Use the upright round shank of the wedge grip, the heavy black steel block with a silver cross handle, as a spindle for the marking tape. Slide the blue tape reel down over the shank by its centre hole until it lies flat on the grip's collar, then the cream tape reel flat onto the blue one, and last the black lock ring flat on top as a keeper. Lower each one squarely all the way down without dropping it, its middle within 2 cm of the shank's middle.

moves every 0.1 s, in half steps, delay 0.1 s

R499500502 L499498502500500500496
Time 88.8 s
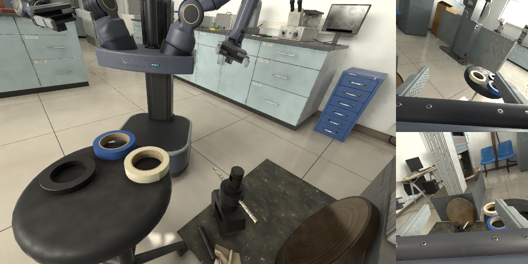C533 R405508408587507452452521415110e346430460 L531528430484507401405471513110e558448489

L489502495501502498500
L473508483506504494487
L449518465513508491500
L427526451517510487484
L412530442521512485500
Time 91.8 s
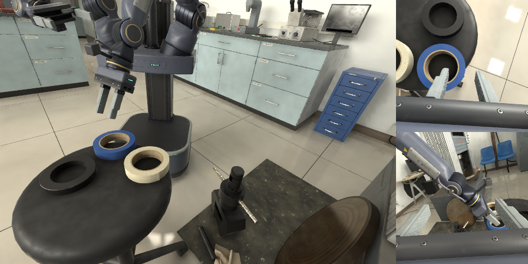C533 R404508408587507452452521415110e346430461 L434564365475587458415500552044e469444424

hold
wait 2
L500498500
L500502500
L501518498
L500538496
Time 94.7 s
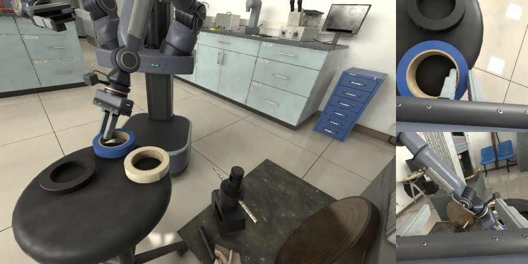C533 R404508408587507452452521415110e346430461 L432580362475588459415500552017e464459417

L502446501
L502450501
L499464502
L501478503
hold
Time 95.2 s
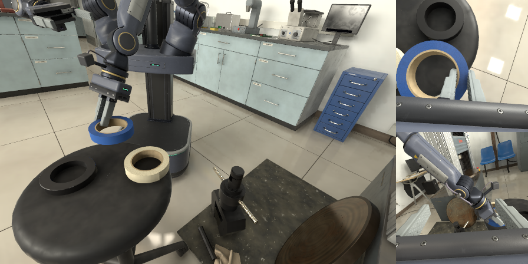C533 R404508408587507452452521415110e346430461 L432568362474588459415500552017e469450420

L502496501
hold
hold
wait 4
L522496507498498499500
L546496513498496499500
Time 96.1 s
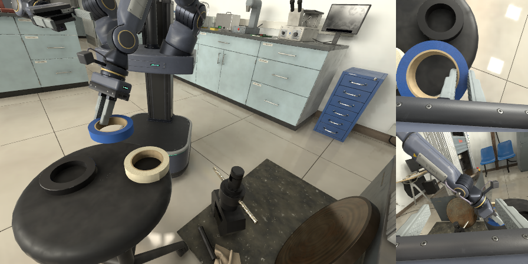C533 R404508408587507452452521415110e346430461 L432568362475588459415500552017e470450420

L578498519500492500500
L599500523500488500500
L613500527500488500500
L617500529500488500500
L619502528500486500500
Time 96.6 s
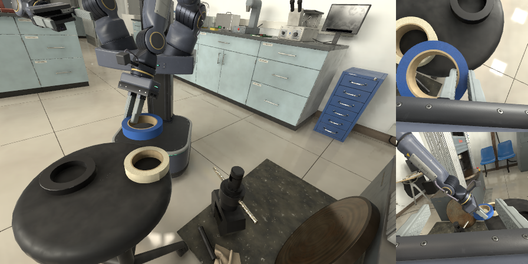C533 R404508408587507452452521415110e346430461 L454568367478588457411500545017e476445422

L615504528500486500500
L615512528500486500500
L615522528500488500500e561512489
L609538526498488499500e555528480
L601554524499488497500e546544472
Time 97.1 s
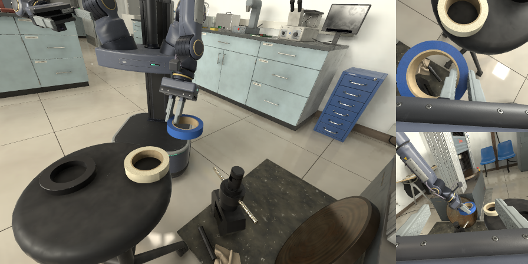C533 R405508408587507452452521415110e346430461 L483571374483587454406499535017e491444422

L595570525501486498500e537562464
L589574521500486500500e534570462
L584578520500486500500e534578465
L581580521500486500500
L581580521498488499500
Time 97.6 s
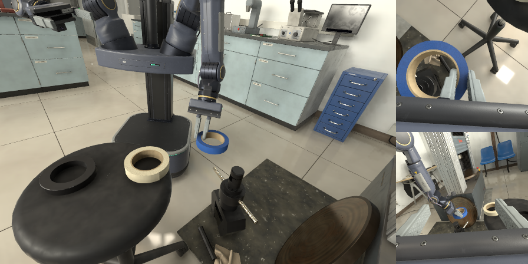C533 R404508408587507452452521415110e346430461 L507590379489588453403500523017e502459414

L581580521498488499500
L584582520500486500500
L583580519500486500500
L572570517499488497500
L562562518499490497500
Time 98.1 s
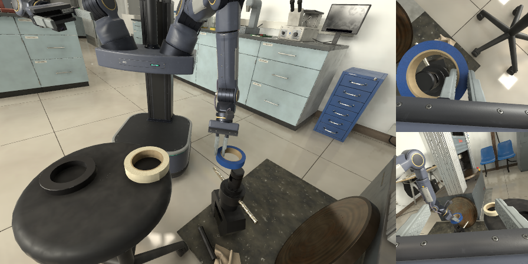C533 R405508408587507452452521415110e346430461 L528611384494588452401500512017e515481410

L543542511
L528528508500496500500
L512510503
L505502503
hold
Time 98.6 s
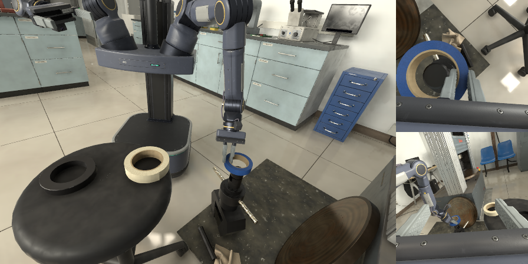C533 R405508408587507452452521415110e346430461 L536620386496587452400500508017e522492411

hold
L499506502
L499512502
L500516504
L500516504
L500518504
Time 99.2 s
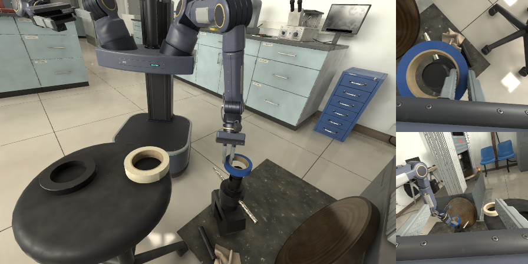C533 R405508408587507452452521415110e346430461 L536622386496587452400500508017e522494411

L499520502
L499526502
L501534503
L502544501
L499554502
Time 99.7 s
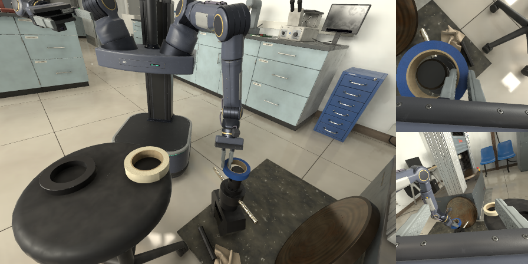C533 R405508408587507452452521415110e346430461 L536629387496588452400500508017e522501411

L499558502
L499560502
L500554500
L499544502
L502530501
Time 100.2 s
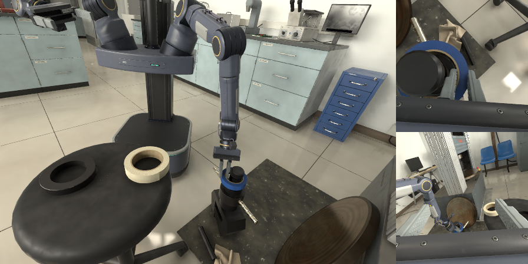C533 R405508408587507452452521415110e346430461 L536644387496588452400500508017e523516414

L501518503
L500506500
hold
hold
L500500500500500500515
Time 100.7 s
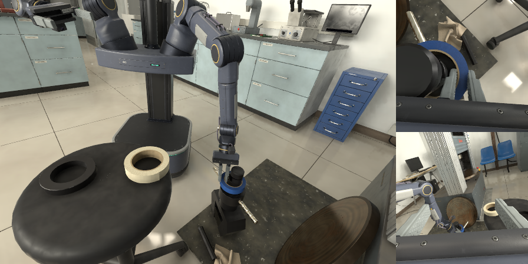C533 R405508408587507452452521415110e346430461 L536649387496588452400500508017e523521415

L500500500500500500507
hold
hold
L506490502
L500476504
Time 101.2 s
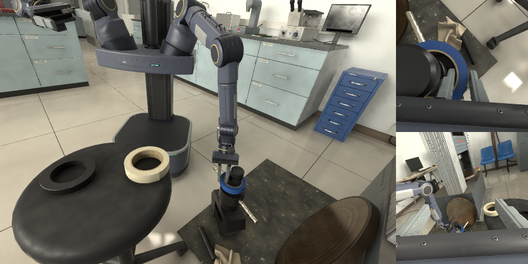C533 R405508408587507452452521415110e346430461 L536649387496588452400500508024e523521415

L497456505e491462485
L496440507
L494420510500500500505
L490400512
L478390505500502500520
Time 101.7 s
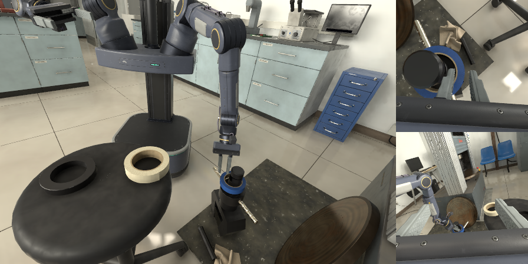C533 R405508408587507452452521415110e346430460 L535635389497588452400500508024e521509412

L461394487502504501500
L445404470504506500500
L435410461504508500500
L430410458506510499500
L430414461506510499500
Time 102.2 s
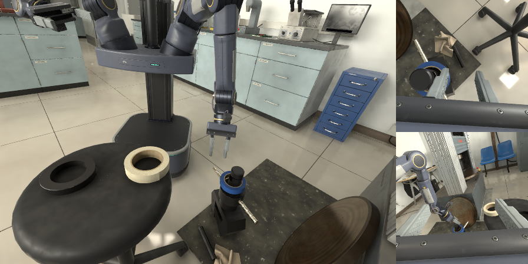C533 R405508408587507452452521415110e346430460 L523609383495589454401500512044e514482409

L430412458503508499500
L433414460503508499500
L430418458504508500500
L425420455506508499500
L421426452506508499500
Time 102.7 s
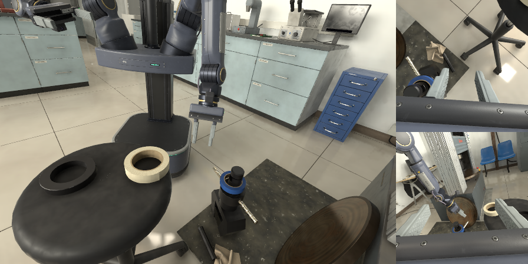C533 R405508408587507452452521415110e346430460 L505587372492590458402500520044e504460413

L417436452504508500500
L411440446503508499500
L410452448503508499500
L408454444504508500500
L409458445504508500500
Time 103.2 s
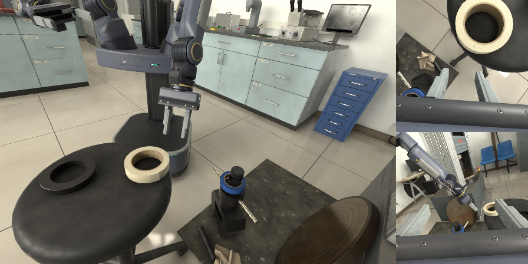C533 R404508408587507452452521415110e346430460 L482572359490592462404501526044e503451418

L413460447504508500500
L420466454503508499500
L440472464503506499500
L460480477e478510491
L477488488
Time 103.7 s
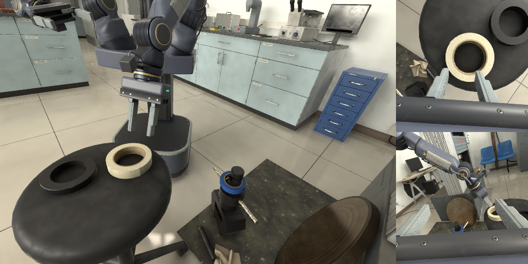C533 R404508408587507452452521415110e346430460 L464564348489593466405500532044e501455416

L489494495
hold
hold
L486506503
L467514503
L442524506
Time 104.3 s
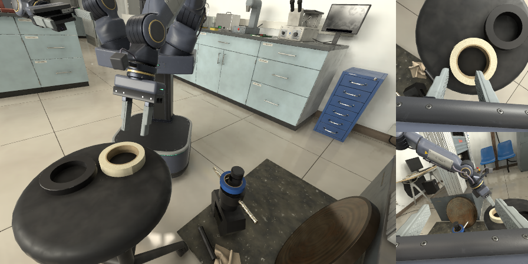C533 R404508408587507452452521415110e346430460 L461563346488593466405500532044e498455415

L430530506
L427536506
L441536503
L463540498
L479542496
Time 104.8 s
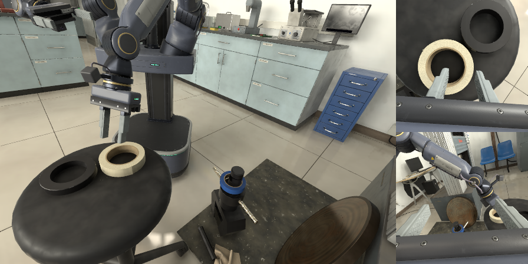C533 R404508408587507452452521415110e346430460 L444572347489593466405500532044e485461411

L493540496
L496534495
L500524496
L501512498
L502504501
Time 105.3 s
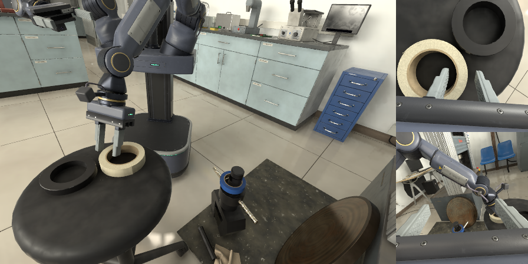C533 R404508408587507452452521415110e346430461 L441581345488593466405500532044e481470409

hold
hold
L502498501500502500460
L502498501500502500460
L502498501500500500460
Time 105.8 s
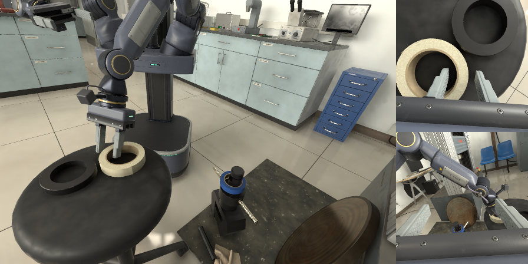C533 R404508408587507452452521415110e346430461 L441582345488593466405500533044e481470408

L499498502
L499498502500500500460
L500498500500500500473
L502498501
hold
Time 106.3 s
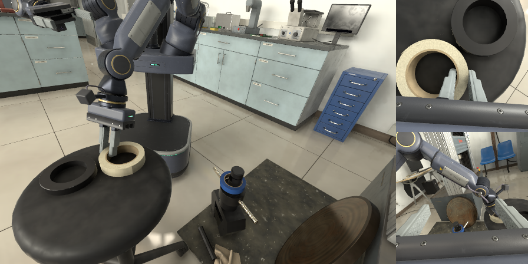C533 R404508408587507452452521415110e346430460 L441582345488593466406500533019e481470408

hold
L502494501
L502486501
L499472502e497480508
L499458502
L499446502
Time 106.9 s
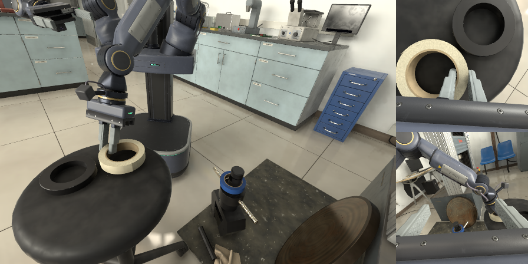C533 R404508408587507452452521415110e346430461 L441578345488593466406500533019e481468409

L502446501
L502458501
L502472501
L502484501
hold
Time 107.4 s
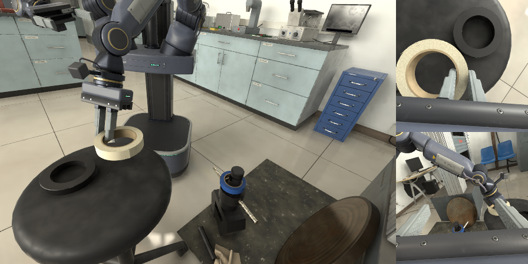C533 R404508408587507452452521415110e346430461 L441569345488593466405500533019e484461412

hold
hold
L521500508
L542504520500498500500
L572506532500494500500
L590508541500494500500
